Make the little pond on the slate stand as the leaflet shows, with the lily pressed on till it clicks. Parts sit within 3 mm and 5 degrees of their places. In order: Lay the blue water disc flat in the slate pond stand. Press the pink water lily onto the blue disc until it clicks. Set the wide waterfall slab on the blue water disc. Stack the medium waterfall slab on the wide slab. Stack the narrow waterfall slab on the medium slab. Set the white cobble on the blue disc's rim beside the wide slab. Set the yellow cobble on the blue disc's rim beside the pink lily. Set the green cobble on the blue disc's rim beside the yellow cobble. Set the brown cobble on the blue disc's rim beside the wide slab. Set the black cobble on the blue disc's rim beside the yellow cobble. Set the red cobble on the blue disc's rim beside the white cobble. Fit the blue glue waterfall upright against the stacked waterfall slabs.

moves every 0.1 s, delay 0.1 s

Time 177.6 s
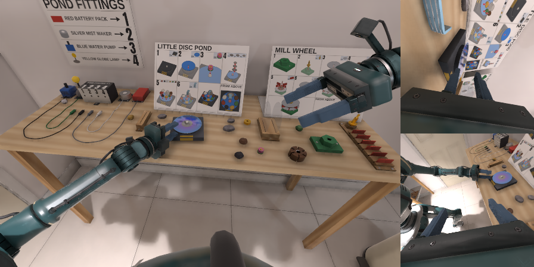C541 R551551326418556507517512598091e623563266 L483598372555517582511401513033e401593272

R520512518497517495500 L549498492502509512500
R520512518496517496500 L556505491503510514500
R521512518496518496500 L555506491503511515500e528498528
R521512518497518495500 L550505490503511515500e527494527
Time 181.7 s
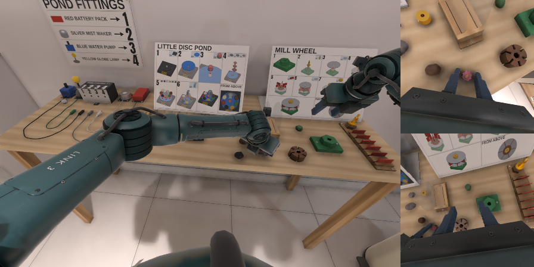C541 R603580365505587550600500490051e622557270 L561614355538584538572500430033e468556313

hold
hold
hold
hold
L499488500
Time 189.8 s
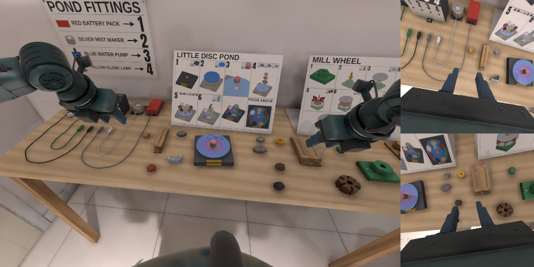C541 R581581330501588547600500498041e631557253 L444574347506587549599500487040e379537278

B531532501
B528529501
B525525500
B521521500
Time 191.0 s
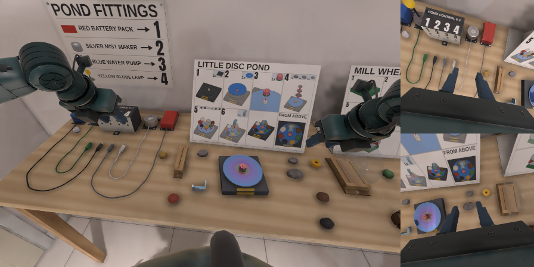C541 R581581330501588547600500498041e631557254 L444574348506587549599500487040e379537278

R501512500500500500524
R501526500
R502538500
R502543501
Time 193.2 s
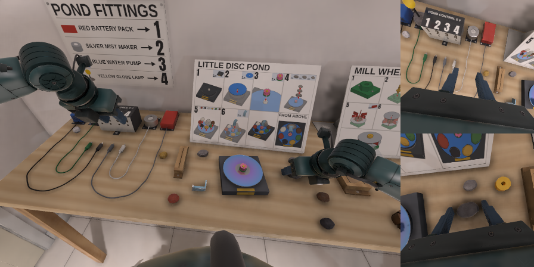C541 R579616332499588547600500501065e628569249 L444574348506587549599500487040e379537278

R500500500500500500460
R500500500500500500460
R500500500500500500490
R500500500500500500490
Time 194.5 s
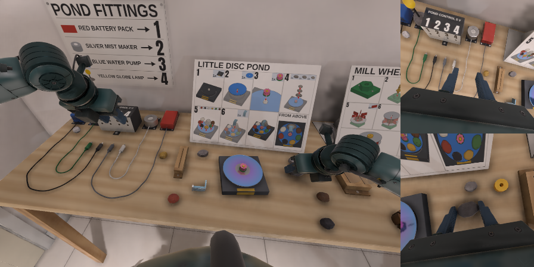C541 R578611332500588547600500500050e628568250 L444574348506587549599500487040e379537278

R459484509500501500500
R454491510e471511540
R452494510500501500500e469509539
R451495510500501500500
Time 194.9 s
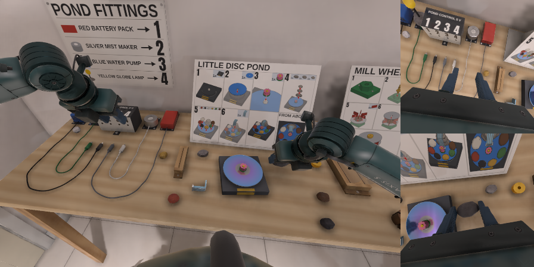C541 R562604336500588547600500500050e620572264 L444574347506587549599500487040e379537278

R454495510500501500500
R458495509
R467496507
R476497505
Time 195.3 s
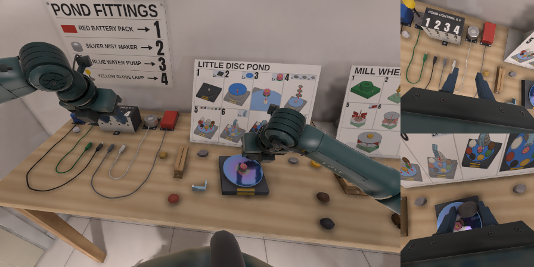C541 R542602340501588547600500498050e605575279 L444574347506587549599500487040e379537278

R487498502
hold
hold
hold
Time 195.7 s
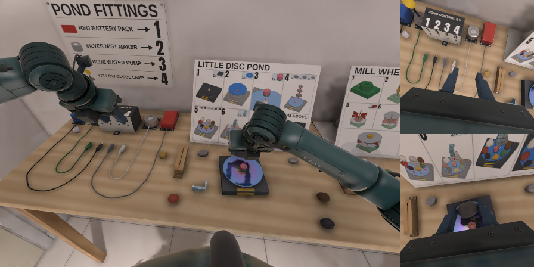C541 R535601342501588547600500498050e599575283 L444574348506587549599500487040e379537278

R500500500500501500500
hold
hold
R500507500500499500500
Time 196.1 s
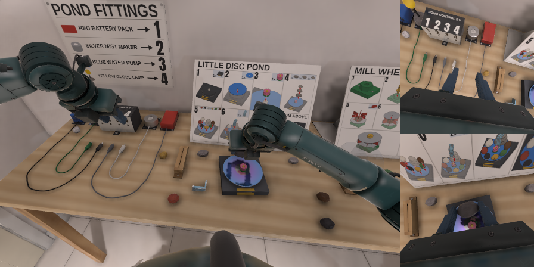C541 R535601341501588547600500497050e599575283 L444574347506587549599500487040e379537278

R499513500
R500514500
R500510500
R500505500
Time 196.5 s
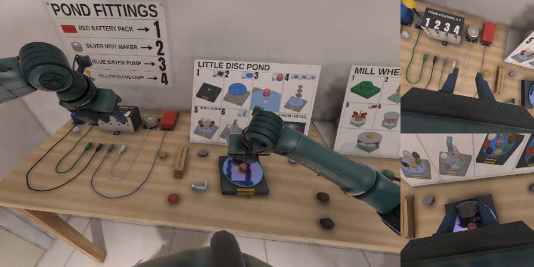C541 R535605341501588547600500498050e599577282 L444574347506587549599500487040e379537278

R500502500500500500510
R500500500500499500508
R500500500
hold
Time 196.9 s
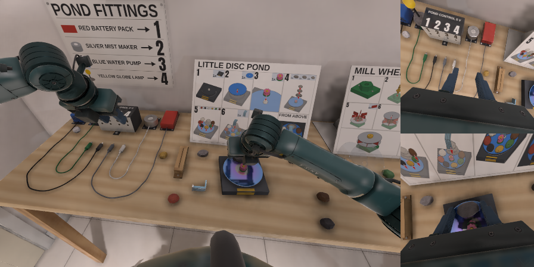C541 R535607341501588547600500499060e599577281 L444574348506587549599500487040e379537278

hold
hold
R500489500
R497480501
R483483508500498500500
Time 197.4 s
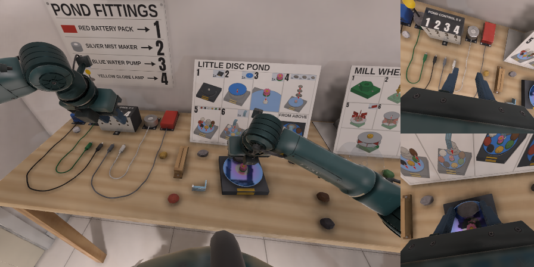C541 R535605342500588547600500499058e599577282 L444574347506587549599500487040e379537278

R468492515500496500497
R458499519501494500500
R455503520502494501500
R455504520502494501500
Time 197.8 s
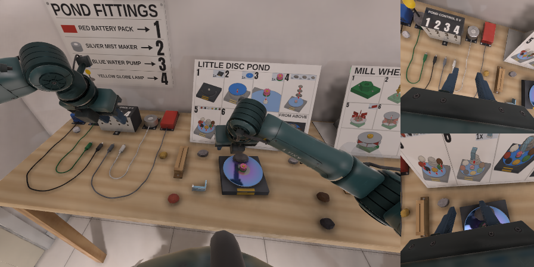C541 R523600347498588547600500505055e589574289 L444574347506587549599500487040e379537278

R459505518501494500500
R471508513501495500500
R484512507
R494510502
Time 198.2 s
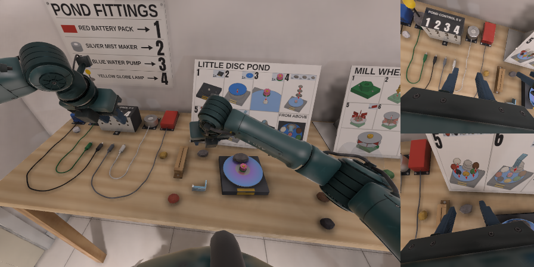C541 R506603355494587548599500513055e575573295 L444574347506587549599500487040e379537278

R498504500
hold
hold
hold
R499511502500496500500
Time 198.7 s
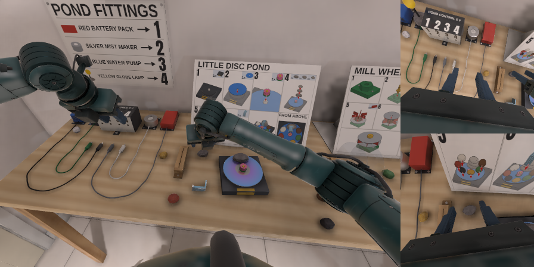C541 R505605355493587549599500513055e574574295 L444574348506587549599500487040e379537278

R498521502500493500500
R499524502500494500500
R500519501500497500500
R500511500
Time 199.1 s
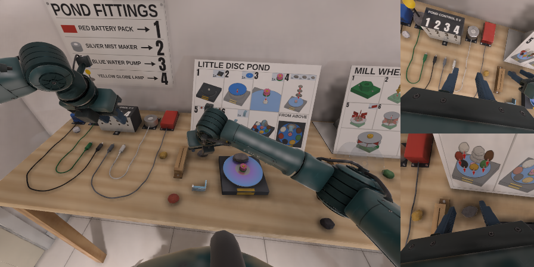C541 R504612356490587548598500520055e575576293 L444574347506587549599500487040e379537278

R499503500
hold
R500500500500500500460
R500500500500500500460
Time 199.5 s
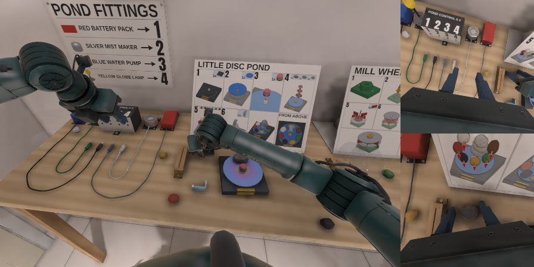C541 R504615356490587548598500521055e575577292 L444574348506587549599500487040e379537278

R500500500500500500460
R500500500500500500460
R500500500500500500462
hold
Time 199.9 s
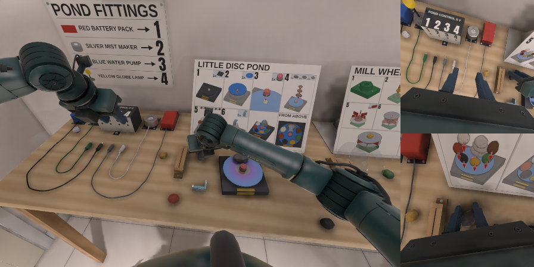C541 R504615356490587548598500521022e575577292 L444574348506587549599500487040e379537278

hold
hold
hold
hold
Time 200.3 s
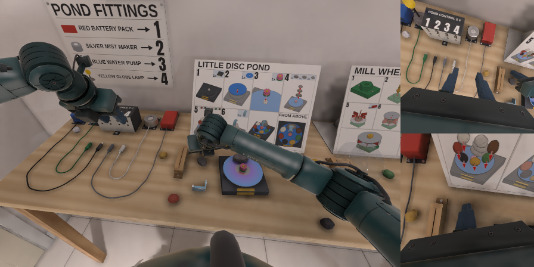C541 R504615356490587548598500521000e575577292 L444574348506587549599500487040e379537278

R500491499500499500500
R500482498500498500500
R499482494500493500500
R499488489500488500540
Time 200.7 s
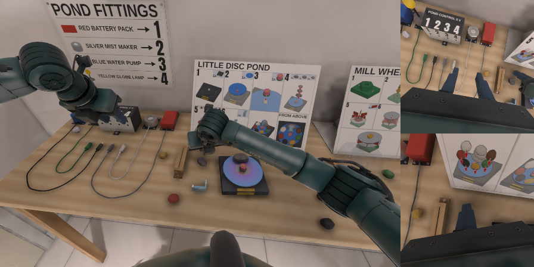C541 R504610355488587548597500524000e575576293 L444574348506587549599500487040e379537278

R499492486500485500540
R499493486500485500540
R498494486500485500500
R498495488500486500500
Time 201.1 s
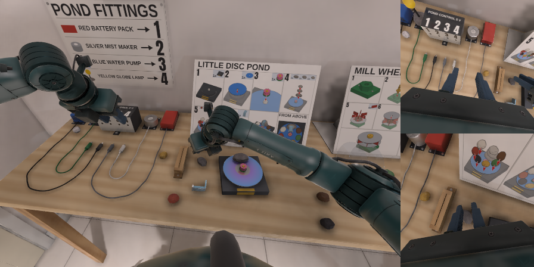C541 R503607349478587544590500545025e581574292 L444574348506587549599500487040e379537278

R499496491500490500500
R499497493500493500500
hold
hold
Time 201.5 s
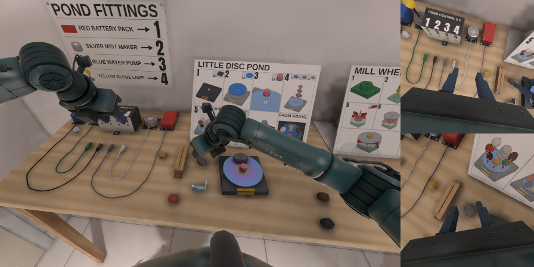C541 R503605345472587541582500557042e585574291 L444574348506587549599500487040e379537278

hold
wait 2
R500511499500497500500
R501522499500495500500
R501525500500496500500
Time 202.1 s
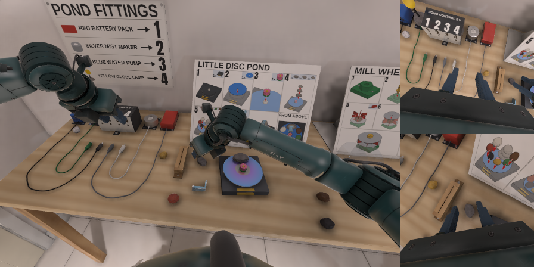C541 R503607345471587540581500558042e585574291 L444574348506587549599500487040e379537278

R500520500500497500500
R500511500
hold
R501500500
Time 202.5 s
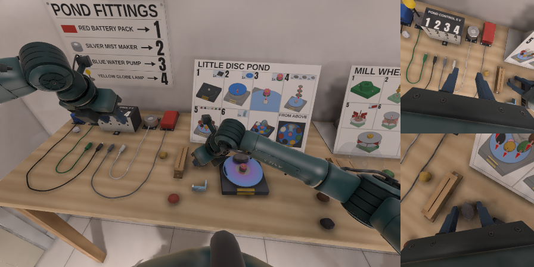C541 R503615345469587539578500562042e586578289 L444574347506587549599500487040e379537278

R501500500500500500460
R500500500500500500460
R500500500500500500460
R500500500500500500468
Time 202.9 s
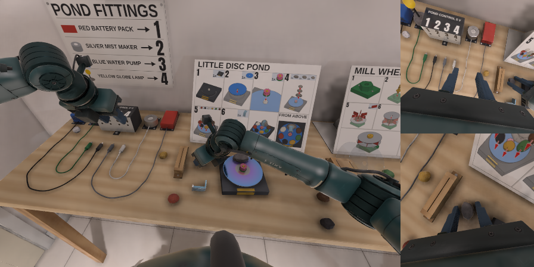C541 R503615345469587539578500562033e586578289 L444574348506587549599500487040e379537278

hold
hold
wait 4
R500488500
R501475499500499500500
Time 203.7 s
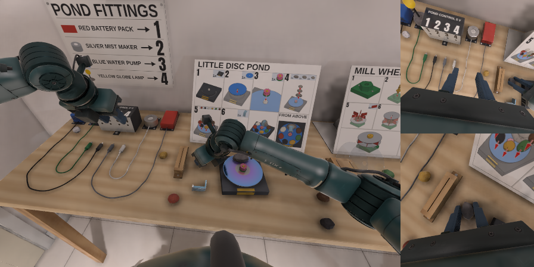C541 R503615345470587538578500562028e586578289 L444574347506587549599500487040e379537278

R507468499500494500500
R514469498500488500500
R519478498500484500500
R521490497500482500500
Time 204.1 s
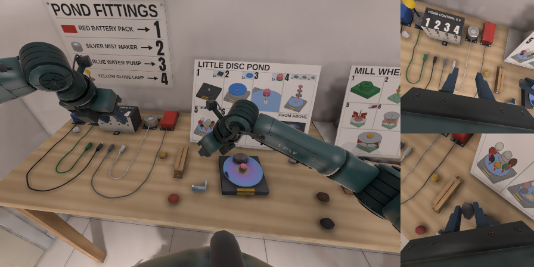C541 R507602345465587535570500571028e590572290 L444574348506587549599500487040e379537278

R522496497500481500500
R521496497500481500500
R522496497500481500500
R522497497500481500500
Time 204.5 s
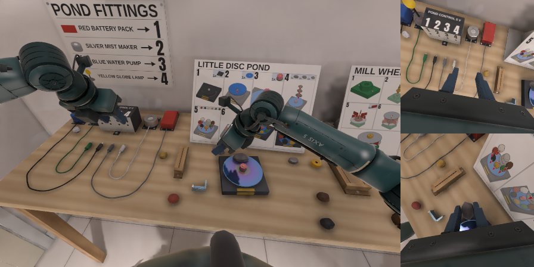C541 R517600343457587523547500588028e599569287 L444574348506587549599500487040e379537278

R523497497500481500500
R523496497500481499500
R522496496500482499500
R520497496500483500500
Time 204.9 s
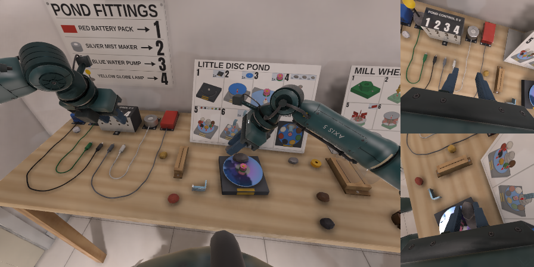C541 R527598342452587510520500598028e605567284 L444574347506587549599500487040e379537278

R516498498500486500500
R512498499500490500500
R506499499
hold
